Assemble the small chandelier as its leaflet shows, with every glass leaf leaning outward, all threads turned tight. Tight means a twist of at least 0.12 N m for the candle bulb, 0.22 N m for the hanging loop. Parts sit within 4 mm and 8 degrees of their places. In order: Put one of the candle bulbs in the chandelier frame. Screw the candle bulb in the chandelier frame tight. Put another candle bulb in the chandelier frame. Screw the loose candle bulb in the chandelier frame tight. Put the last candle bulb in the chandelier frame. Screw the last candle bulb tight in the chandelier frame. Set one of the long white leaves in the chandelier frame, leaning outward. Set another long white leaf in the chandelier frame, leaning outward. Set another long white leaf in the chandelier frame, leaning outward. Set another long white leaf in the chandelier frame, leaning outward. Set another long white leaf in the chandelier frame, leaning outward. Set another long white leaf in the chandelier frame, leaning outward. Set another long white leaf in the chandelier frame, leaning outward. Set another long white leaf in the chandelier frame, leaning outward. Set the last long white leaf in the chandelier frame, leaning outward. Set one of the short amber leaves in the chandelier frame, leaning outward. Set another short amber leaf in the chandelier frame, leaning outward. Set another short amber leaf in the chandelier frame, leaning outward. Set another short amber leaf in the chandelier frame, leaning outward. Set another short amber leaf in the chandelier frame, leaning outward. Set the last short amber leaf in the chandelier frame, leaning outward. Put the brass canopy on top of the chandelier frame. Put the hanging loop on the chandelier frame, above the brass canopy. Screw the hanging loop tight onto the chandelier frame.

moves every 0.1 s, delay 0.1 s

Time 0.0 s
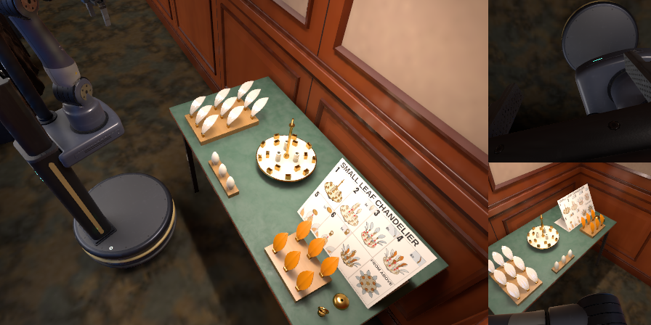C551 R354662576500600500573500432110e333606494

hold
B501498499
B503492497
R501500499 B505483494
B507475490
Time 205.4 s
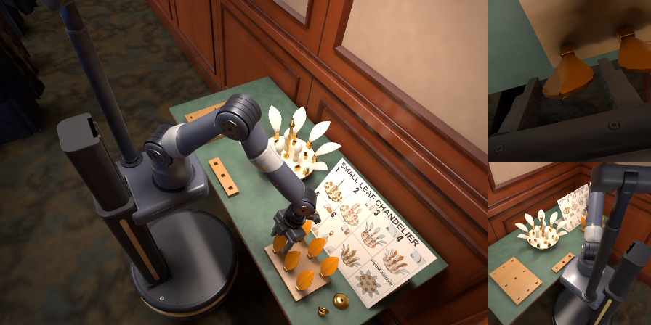C551 R535759368475596487546500411053e501638399

hold
R499498501
R500487501
R500473500
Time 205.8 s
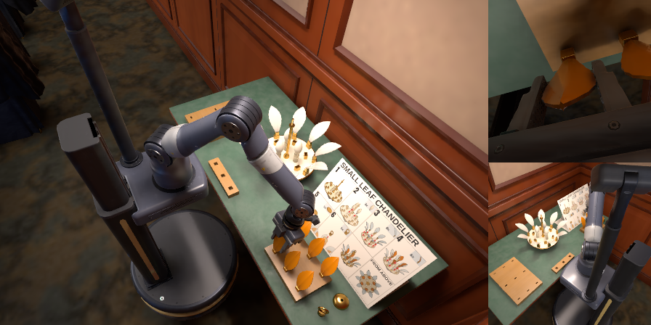C551 R535758368476596487546500411048e500636400

R500465500
R499462502500499501500
R498461506500497501500
R498463513500495500500
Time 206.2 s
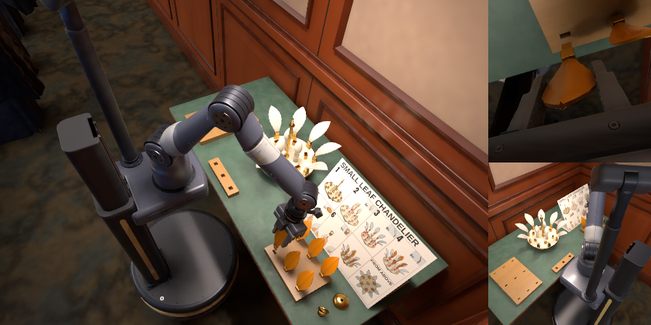C551 R535743369475596486547500412048e493628404

R496467527500491500500
R494471540500486500500
R494475550500483500500
R495480554501481500500
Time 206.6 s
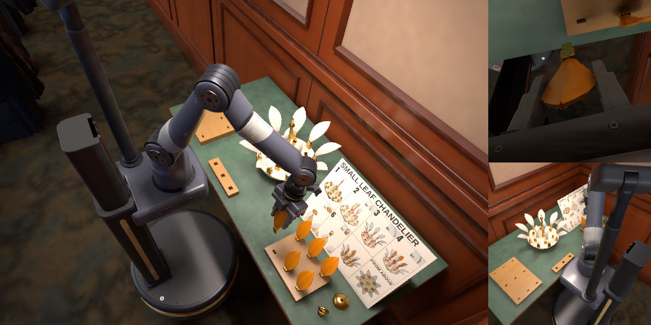C551 R533729382479596482561499421048e483618415

R495482557501480500500
R496484557501480500500
R498485557501480500500
R499486557501480501500
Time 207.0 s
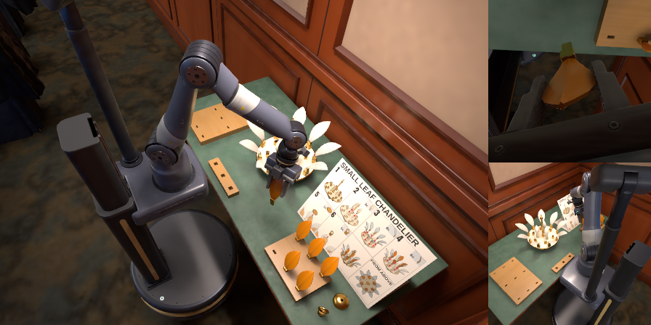C551 R531722407485596477582499443048e474612427

R500487558501479500500
R502488559501479500500
R503489559501479500500
R505490559501479500500
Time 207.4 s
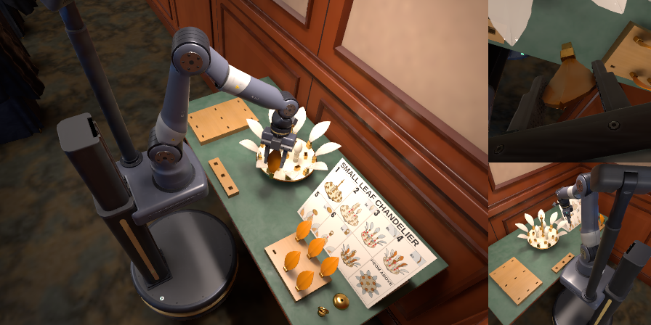C551 R532716432493596473596500471048e468611436

R506491559501479500500
R508493560501479500500
R510494560501479500500
R511496560501479501500
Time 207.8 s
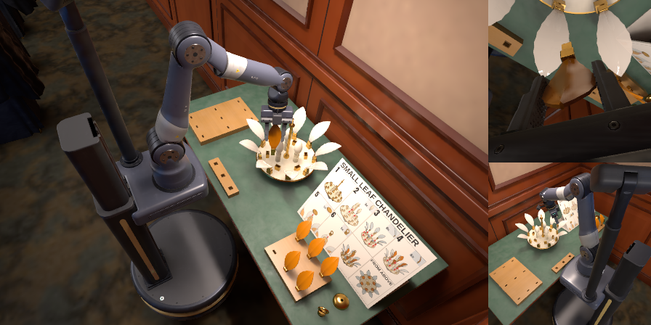C551 R534712458501596473600500503048e469612445

R512498558501479500500
R513501558501479500500
R511512551501482500500
R510526542501486500500
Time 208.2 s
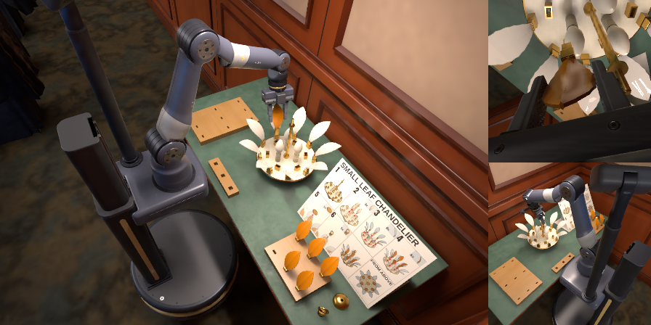C551 R539712484509596475594500534048e475617456

R507535528501490500500
R504539516501494500500
R502538507501497500500
R500533502
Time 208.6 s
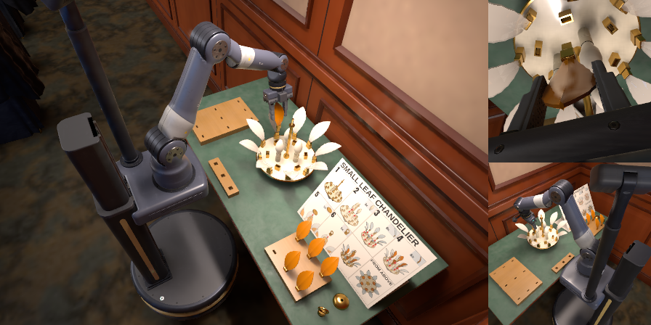C551 R542728495511597477589501546048e482625465

R499519499
hold
R500499499
hold
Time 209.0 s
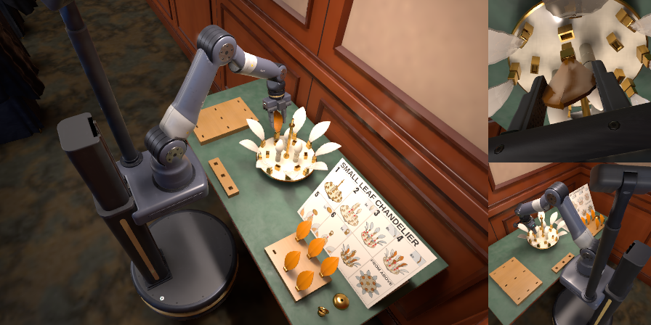C551 R542735495512597477589500546048e484626466

hold
hold
hold
R500499498
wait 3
R499508499
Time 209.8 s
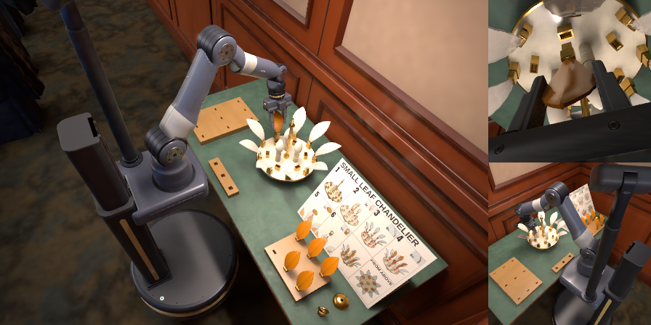C551 R542735495512597477589500546048e484626466

R499517499501500500500
R499519499
R499516499
R500514499
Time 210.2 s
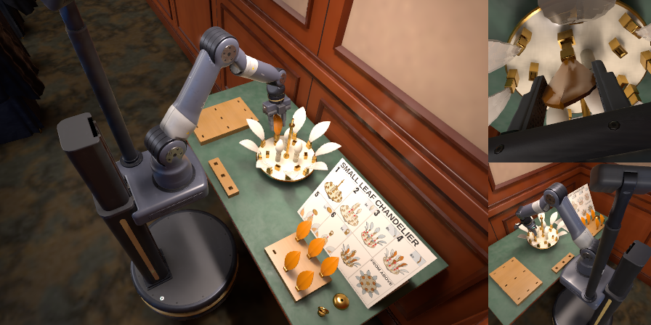C551 R542741495512597478589500546048e486629468

R499513499
R499508499
R499502499
hold
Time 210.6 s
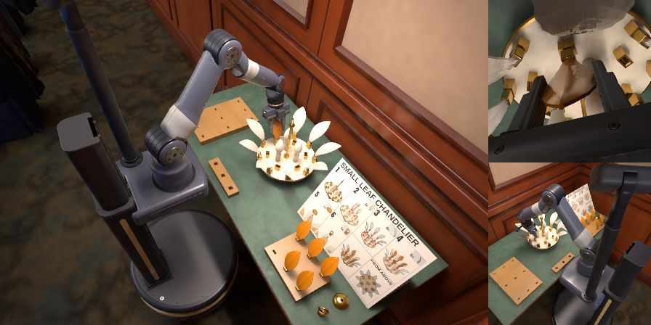C551 R542746495512597478589500546048e488631469

hold
R499502499500500500513
hold
R500501499
hold
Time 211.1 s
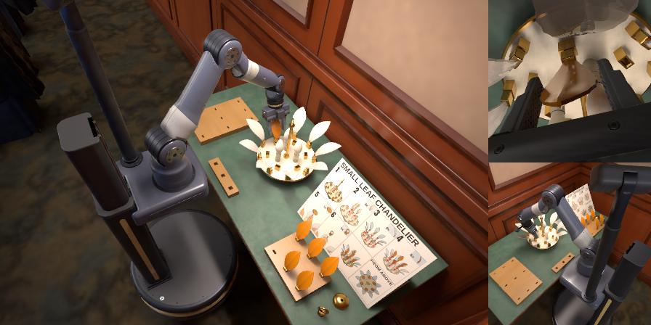C551 R542746495512597478589500546061e488631470

R499491499
R498479500
R497466498501501500500
R496459493500503500500
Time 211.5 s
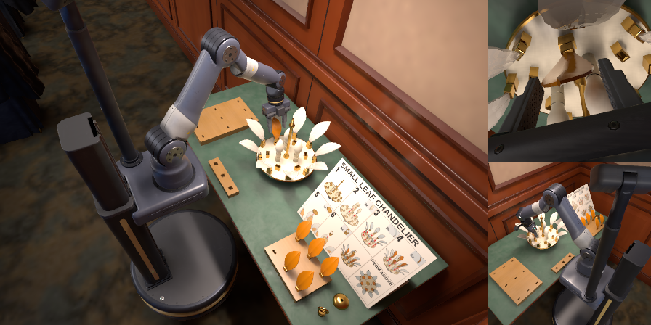C551 R541738495512597478589499546061e484627467

R493464479500507500500
R488476461500512500500
R486487446500516500500
R486494441499518500500
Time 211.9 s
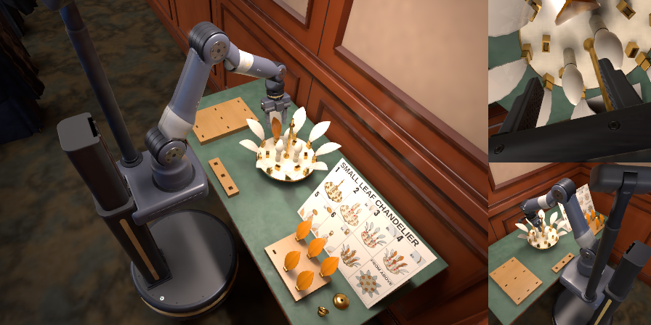C551 R537727480508597477595499530061e477618456

R487498440499519500500
R489499440499519500500
R491500440499518500500
R493501440499518500500
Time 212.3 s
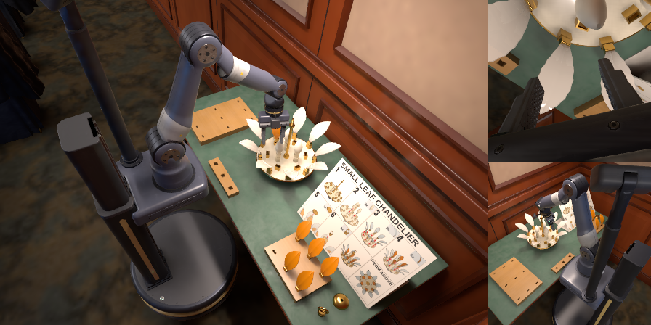C551 R532727454501597475600499503061e474614444

R495502440499519500500
R497503440499519501500
R499504439499518501500
R501505440499518500500
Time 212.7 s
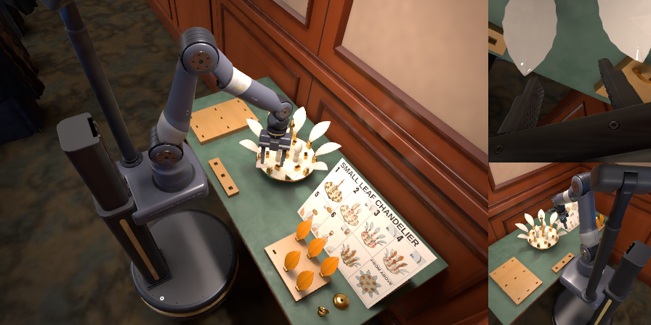C551 R531728428493597475597500475061e475613434

R503506440499519500500
R505506441499518500500
R507507441499518500500
R509508442498518500500
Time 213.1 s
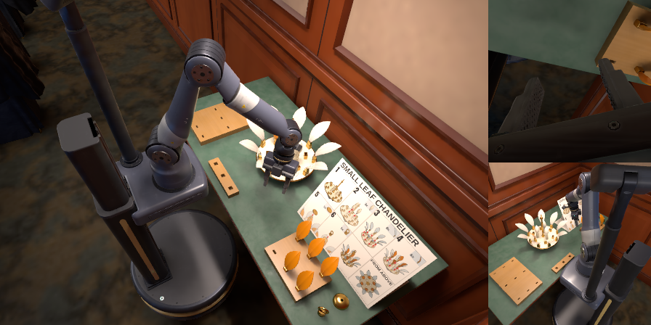C551 R533731402486596477586500449061e481616423

R511509443498518500500
R512510443499518500500
R513510443499518500500
R515511444499517500500
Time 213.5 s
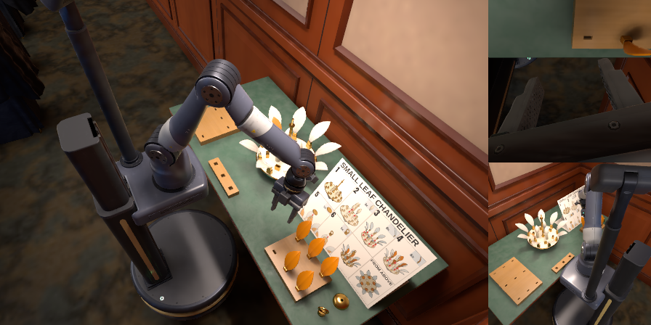C551 R538735377480596481569500427061e490624410

R517512445499517500500
R517514446499517501500
R513518457499514500500
R506523474499508500500
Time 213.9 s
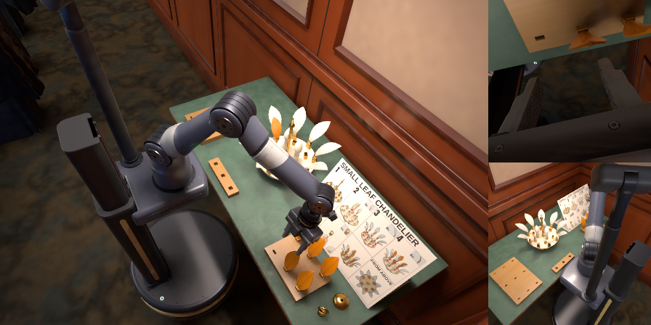C551 R545741355475596486549500413061e499637396

R501520489
R500510497
hold
hold
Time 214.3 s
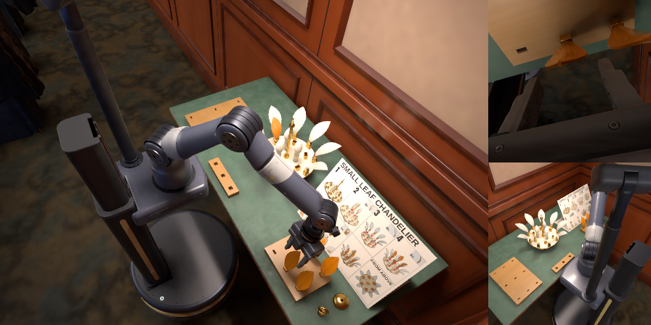C551 R545746352474596487547500412061e501641393

hold
hold
R499499501
R499499502
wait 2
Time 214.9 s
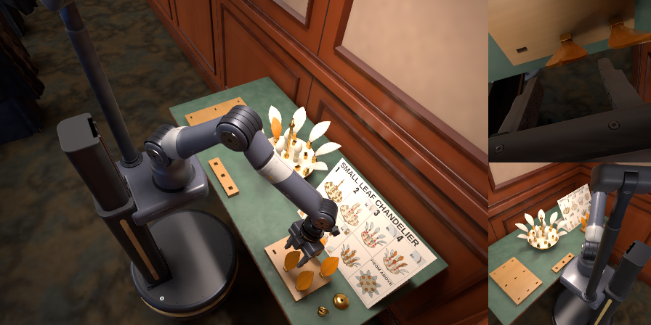C551 R545746352475596486547500412061e501641394

hold
R498512500
R496525499500501499500
R495528498
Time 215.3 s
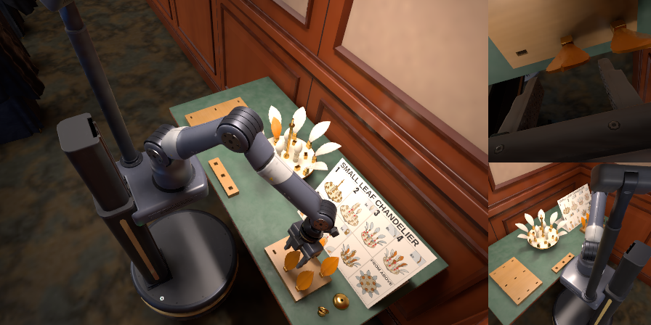C551 R545752352475596486546500411061e502643393

R496524499500500500469
R497515500
hold
hold
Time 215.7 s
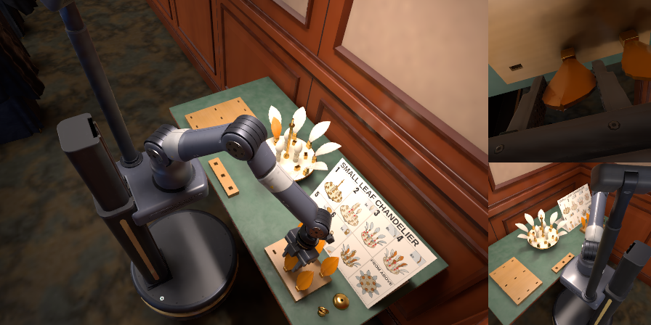C551 R544759352475596486546500411048e504647391

R499497500
R499486500
R500473500
R500465501
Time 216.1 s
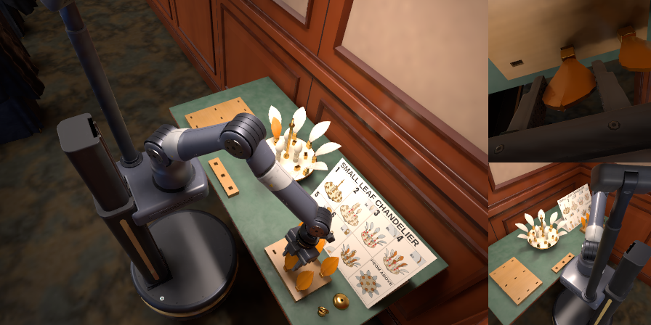C551 R544753351475596486546499411048e502643392

R501462505
R504463515500498500500
R508465527500497500500
R511469539500496500500
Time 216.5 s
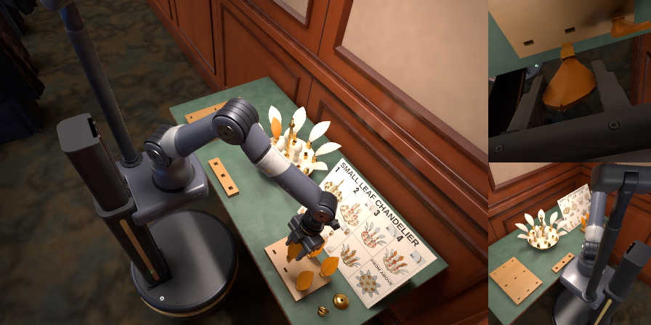C551 R546737358476596486549499413048e498635398

R513473548501495500500
R514475553501494500500
R514476553500494500500
R513477554500494500500
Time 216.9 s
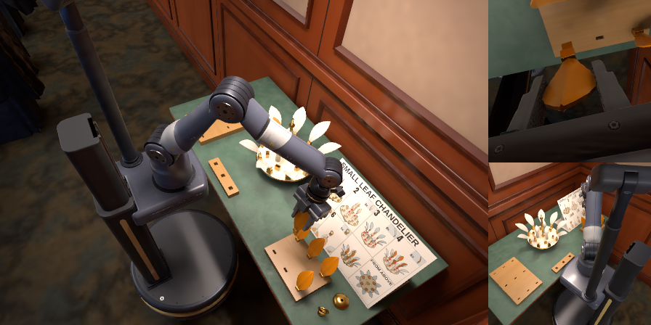C551 R552726380477596484556499417048e496628411

R513478554501495500500
R512479555501495500500
R511481555501494499500
R511482556501494499500
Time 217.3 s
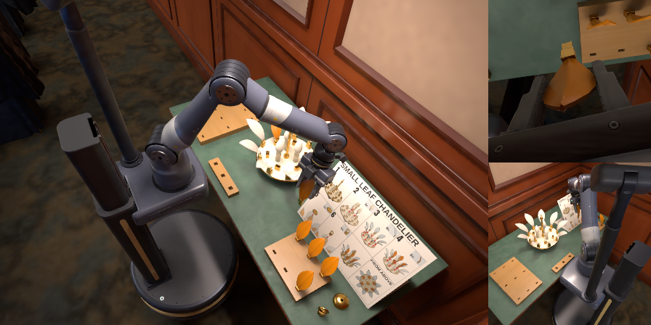C551 R557717404479596482563499422048e494625423

R510484555501494500500
R509486556501494500500
R508488557500494500500
R507490558500494500500
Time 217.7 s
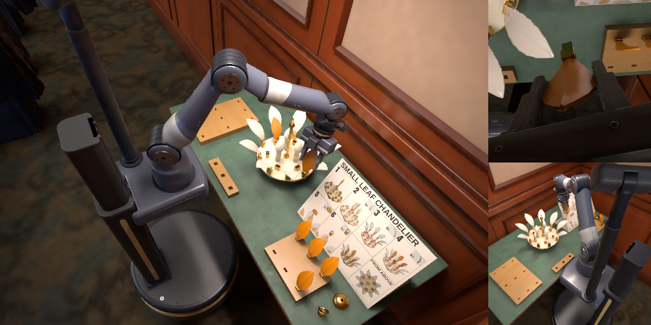C551 R562711429481596481570500429048e494625434

R506492558501494500500
R505494558501494499500
R504496559501494499500
R503498559501494500500
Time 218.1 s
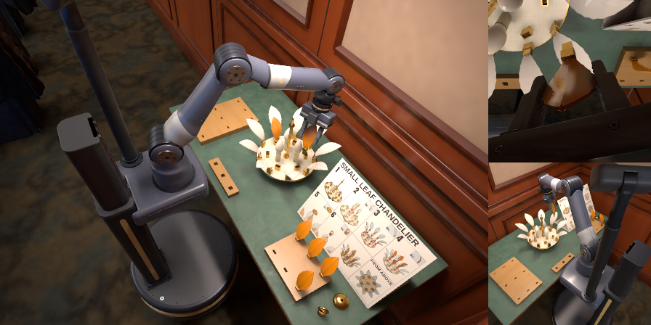C551 R564708455483596480576499435048e496628445

R502501559501494500500
R500504558501494500500
R499509557501494500500
R499520549501495499500
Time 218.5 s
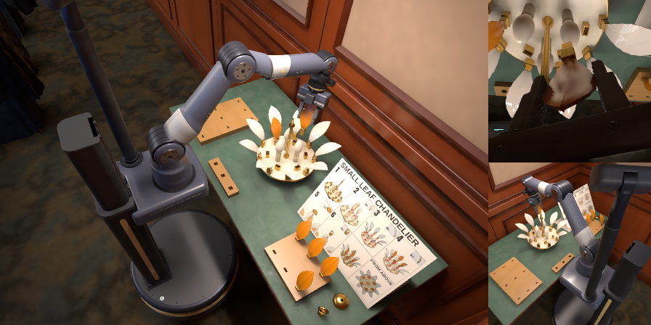C551 R565710481485597479582500443048e499635458

R499530538501496499500
R499536525
R499539514500499500500
R499537506500499500500
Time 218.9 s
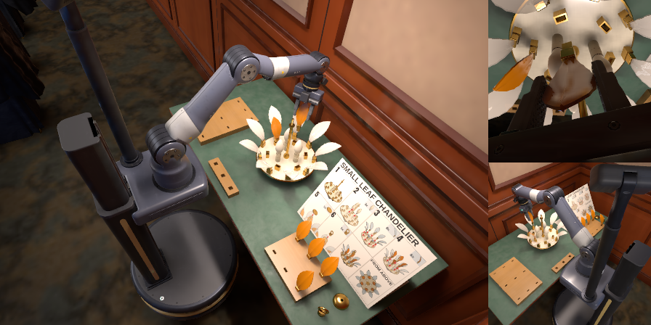C551 R564726494486597478584500446048e503644466

R499532502
R499518500
hold
hold
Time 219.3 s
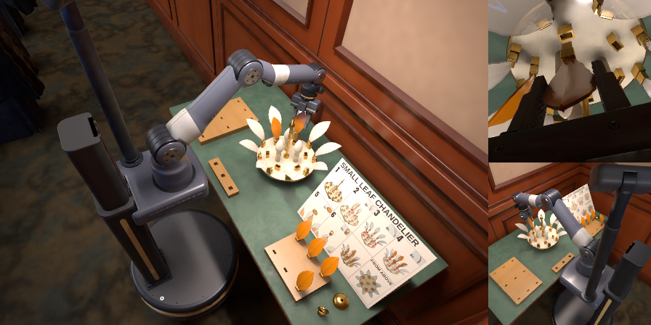C551 R564735494486597478584500446048e505647468

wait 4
R500499498
hold
hold
hold
R499508499
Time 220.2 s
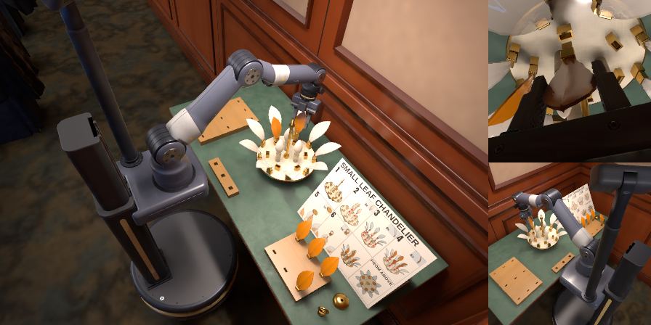C551 R565735494486597478584500446048e505647467

R499516499
R499518500
R500515500
R499514499
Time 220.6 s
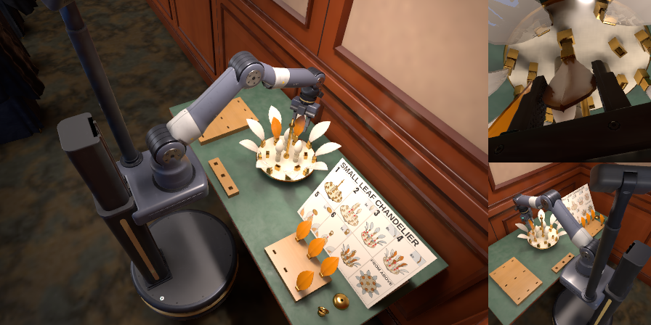C551 R564741494486597478584500446048e506650468

R499513499
R500508499
hold
hold
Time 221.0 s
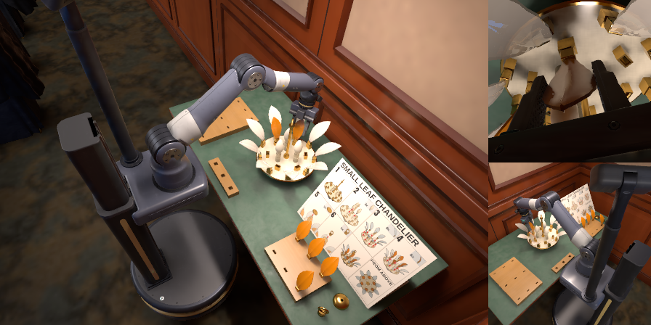C551 R565745494486597478584500446048e507652469

R499501499500499500513
hold
R499500499500500500500
hold
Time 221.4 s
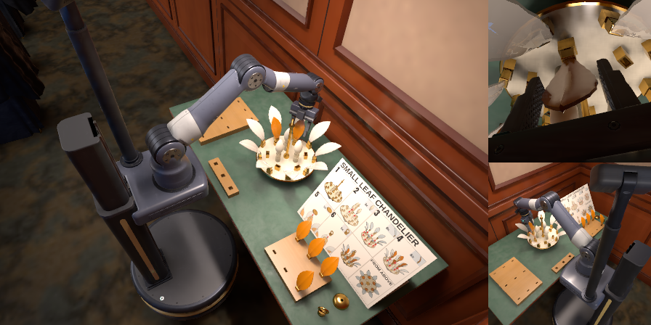C551 R564746494486597478585500447061e507652469

R500497499
R501485500
R501472500
R501462496
